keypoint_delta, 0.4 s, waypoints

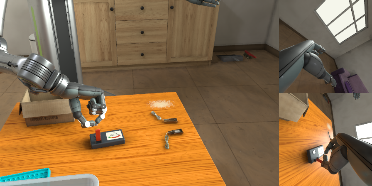R -135 472 650, 39 86 -33, 63 1 77, 0, tips 20 43 128, 22 66 130, 8 54 75, -12 51 67, -26 50 61. L 345 191 1381, 17 6 -98, -98 -8 -18, 114, tips 18 13 147, 25 -124 148, 5 -124 149, -15 -125 145, -33 -123 122. Camera 546, 0 48 88, 100 1 0

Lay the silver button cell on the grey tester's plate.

R494542507506500508504500509t500503499i500496498m500500500r500500500l500500500 L500500500500501500500500500
